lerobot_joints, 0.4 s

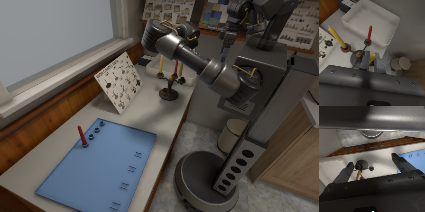R joints 153 3 -84 124 -47 52 -138, 210 14 462, 0 0 -100, -26 97 0, 110. L joints 108 11 -92 120 -54 -18 -41, 464 -95 333, 35 -61 -71, -87 -49 0, 14. Torso joints 765. Base. Camera 73 863 766, 37 -67 -64, -84 -54 8
{"right_j1.pos": 153.2, "right_j2.pos": 3.2, "right_j3.pos": -83.6, "right_j4.pos": 124.2, "right_j5.pos": -46.9, "right_j6.pos": 52.4, "right_j7.pos": -138.1, "right_grip.pos": 100, "left_j1.pos": 108.2, "left_j2.pos": 11.3, "left_j3.pos": -91.8, "left_j4.pos": 120.4, "left_j5.pos": -53.5, "left_j6.pos": -18.3, "left_j7.pos": -41.1, "left_grip.pos": 13, "t1.pos": 765.0, "forward.pos": 0.0, "left.pos": 0.0, "turn_left.pos": 0.0}

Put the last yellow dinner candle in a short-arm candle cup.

{"right_j1.pos": 153.2, "right_j2.pos": 3.2, "right_j3.pos": -83.6, "right_j4.pos": 124.2, "right_j5.pos": -46.8, "right_j6.pos": 52.3, "right_j7.pos": -138.1, "right_grip.pos": 100, "left_j1.pos": 106.6, "left_j2.pos": 7.1, "left_j3.pos": -92.2, "left_j4.pos": 118.6, "left_j5.pos": -52.9, "left_j6.pos": -20.5, "left_j7.pos": -41.3, "left_grip.pos": 7, "t1.pos": 765.0, "forward.pos": 0.0, "left.pos": 0.0, "turn_left.pos": 0.0}
